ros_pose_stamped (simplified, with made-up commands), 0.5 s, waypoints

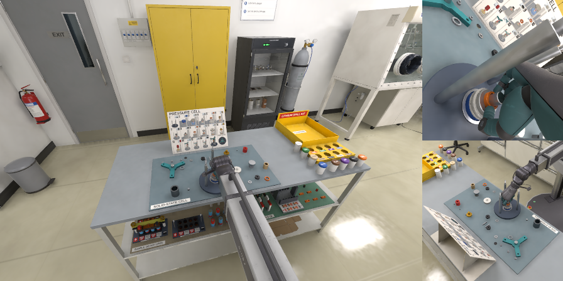R 701 184 63, 9 -15 -98, 93 35 3, 9, tips 18 27 104, 18 68 106, 7 34 75, -8 29 70, -17 31 62. Base. Camera 41 176 757, 82 4 -57, 5 -100 0
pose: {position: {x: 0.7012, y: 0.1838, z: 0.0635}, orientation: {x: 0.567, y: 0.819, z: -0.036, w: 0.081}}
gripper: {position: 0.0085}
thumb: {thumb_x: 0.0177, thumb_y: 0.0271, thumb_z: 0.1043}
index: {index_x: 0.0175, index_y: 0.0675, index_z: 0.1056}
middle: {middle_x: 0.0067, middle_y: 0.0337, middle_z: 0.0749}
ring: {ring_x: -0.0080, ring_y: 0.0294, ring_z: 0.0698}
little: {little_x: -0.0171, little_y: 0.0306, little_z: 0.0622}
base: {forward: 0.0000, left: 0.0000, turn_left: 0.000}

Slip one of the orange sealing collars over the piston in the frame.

pose: {position: {x: 0.7010, y: 0.1838, z: 0.0722}, orientation: {x: 0.567, y: 0.819, z: -0.037, w: 0.081}}
gripper: {position: 0.0097}
thumb: {thumb_x: 0.0174, thumb_y: 0.0255, thumb_z: 0.1044}
index: {index_x: 0.0175, index_y: 0.0686, index_z: 0.1056}
middle: {middle_x: 0.0066, middle_y: 0.0335, middle_z: 0.0753}
ring: {ring_x: -0.0085, ring_y: 0.0289, ring_z: 0.0698}
little: {little_x: -0.0167, little_y: 0.0306, little_z: 0.0617}
